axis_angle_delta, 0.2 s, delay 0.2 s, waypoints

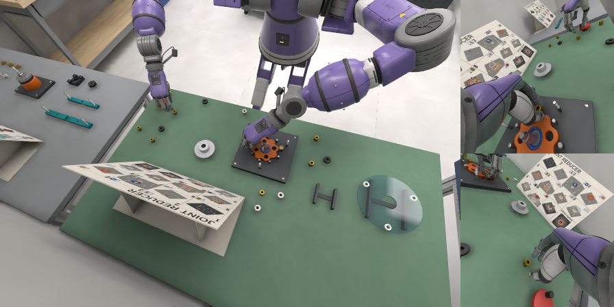R 428 -365 51, 0 0 -100, 91 42 0, 25, tips 15 27 124, 24 67 126, 6 67 125, -10 40 66. L 493 21 45, -3 -7 -100, -64 76 -4, 6, tips 16 -36 124, 24 -59 126, 6 -57 125, -10 -43 56. Base. Camera 876 135 696, -42 -24 -88, -36 93 -8

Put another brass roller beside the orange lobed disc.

right position: 0.0 0.0 0.0; gripper: 2.5; thumb: 0.0 0.0 0.0; index: 0.0 0.0 0.0; middle: 0.0 0.1 0.0; ring: 0.0 0.0 0.0
left position: -0.3 0.0 0.0; rotation: 0.89 -0.31 -0.32 0.1; gripper: 0.0; thumb: 0.2 -1.5 -0.5; index: -0.2 1.0 -0.4; middle: 0.0 0.7 -0.3; ring: 0.0 0.0 0.0
base: 0.0 0.0 0.0
